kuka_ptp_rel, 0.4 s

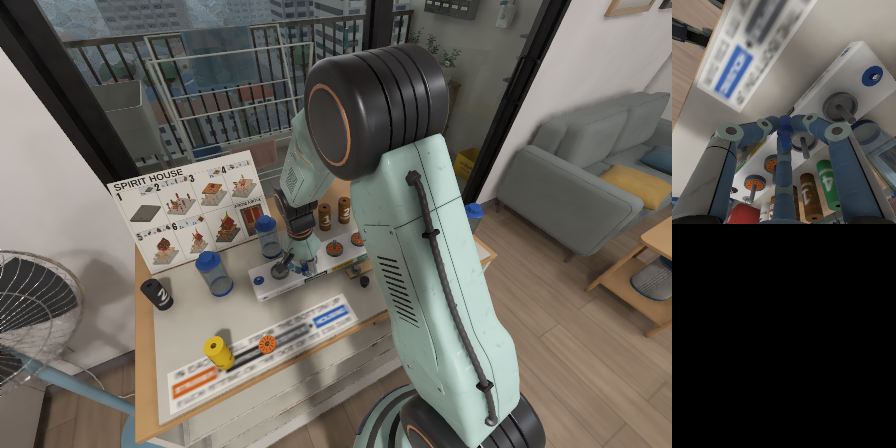R joints 5 26 114 1 34 -4, 439 -43 126, 0 0 -100, 100 -3 0, 14, tips 0 -14 146, 14 8 146, -13 8 146. Torso joints 305. Base. Camera 34 160 749, 56 -43 -71, -61 -79 0

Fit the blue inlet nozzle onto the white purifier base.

PTP_REL {A1 -8.76, A2 8.32, A3 -15.90, A4 -1.48, A5 7.51, A6 0.87}
GRIP(0.4)
